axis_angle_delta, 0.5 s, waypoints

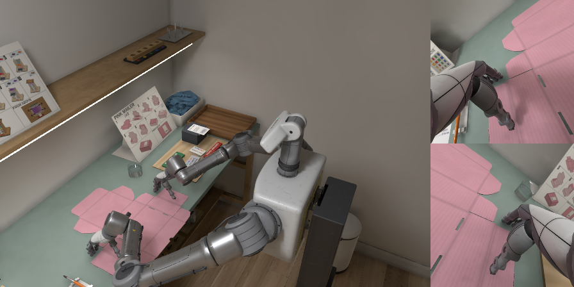R 699 -209 844, -13 3 -99, 96 -23 -13, 104, tips 9 -11 133, 25 112 135, 6 116 135, -11 114 131. L 709 210 845, -14 -2 -99, -97 -18 14, 104, tips 9 10 133, 25 -112 135, 7 -114 135, -11 -113 131. Base. Camera -159 971 2171, 36 -73 -58, -89 -46 2

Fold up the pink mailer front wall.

right position: -7.5 2.2 -0.1; rotation: -0.04 0.82 0.58 1.2; thumb: 0.0 0.0 0.0; index: 0.0 0.1 0.0; middle: 0.1 -0.3 0.0; ring: 0.0 0.0 0.0
left position: -8.1 -1.8 0.0; rotation: 0.01 0.12 0.99 0.5; thumb: 0.0 0.0 0.0; middle: 0.0 0.3 0.0
base: 0.0 0.0 0.0
